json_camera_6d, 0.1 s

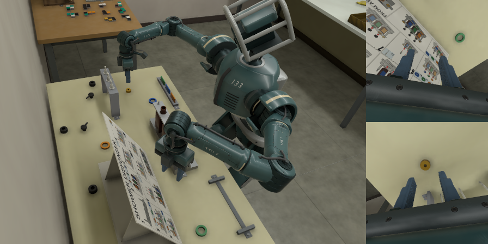R -277 -225 1496, -9 72 69, 23 69 -68, 44. L -34 157 938, -9 72 69, 81 46 -36, 47. Base. Camera 995, 9 -72 -69
{"right": {"position": [-0.277, -0.225, 1.496], "rotation": [0.968, -0.102, 0.228, 0.234, 0.690, -0.685], "gripper": 0.044}, "left": {"position": [-0.034, 0.157, 0.938], "rotation": [0.574, -0.527, 0.627, 0.814, 0.455, -0.362], "gripper": 0.047}, "base": [0.000, 0.000, 0.000]}

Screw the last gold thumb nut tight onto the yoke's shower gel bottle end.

{"right": {"position": [-0.280, -0.208, 1.511], "rotation": [0.919, -0.200, 0.341, 0.383, 0.664, -0.642], "gripper": 0.044}, "left": {"position": [-0.034, 0.157, 0.938], "rotation": [0.574, -0.527, 0.627, 0.814, 0.455, -0.362], "gripper": 0.047}, "base": [0.000, 0.000, 0.000]}
